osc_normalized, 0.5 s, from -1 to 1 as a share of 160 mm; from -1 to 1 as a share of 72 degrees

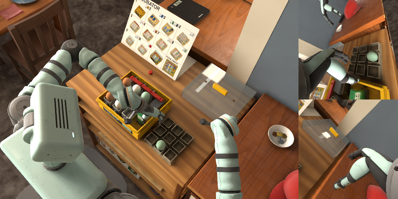R 560 -280 1044, 0 0 -100, 100 0 0, 81, tips 12 -9 103, 18 87 105, 3 88 105. L 424 -18 975, 1 0 -100, -70 72 -1, 54, tips 13 -6 104, 18 -72 106, 3 -73 105. Base. Camera 6 -380 1999, 40 37 -84, 68 -74 0

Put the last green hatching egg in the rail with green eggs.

[-0.001, -0.004, -0.001, 0.000, 0.000, 0.000, -1.00, 0.000, 0.000, 0.000, 0.000, 0.000, 0.000, 0.000, 0.000, 0.000, -0.131, -0.437, -0.202, 0.013, 0.011, -0.011, -0.38, 0.000, 0.000, 0.000, 0.000, -0.007, 0.000, 0.003, -0.007, 0.000, 0.000, 0.000, 0.000]
